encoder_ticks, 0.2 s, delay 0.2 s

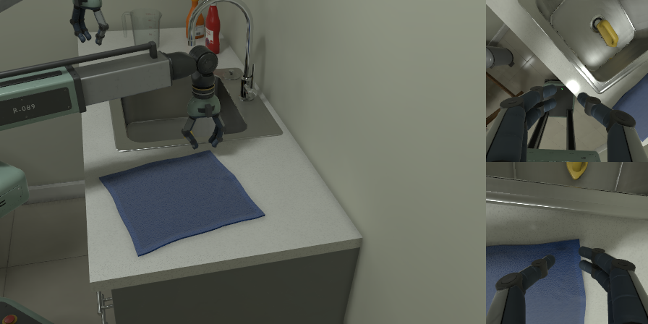R joints 31 92 196 0 -91 6, 583 -488 959, 1 -1 -100, 81 -59 2, 35, tips 0 -27 145, 12 25 147, -12 26 147. L joints -26 112 230 0 -112 116, 590 -99 1176, 0 0 -100, 0 -100 0, 31, tips 0 24 146, 12 -24 147, -12 -24 147. Torso joints 668. Camera -466 -1162 1717, 74 39 -55, 49 -87 5
2397,3100,196,2046,1008,2112,35,0,-27,145,12,25,147,-12,26,147,1747,3322,230,2047,775,3373,31,0,24,146,12,-24,147,-12,-24,147,668

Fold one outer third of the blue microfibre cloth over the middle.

2395,3080,190,2047,1022,2132,30,0,-24,145,12,23,146,-12,24,146,1747,3322,230,2047,775,3373,32,0,25,146,12,-24,147,-12,-24,147,668
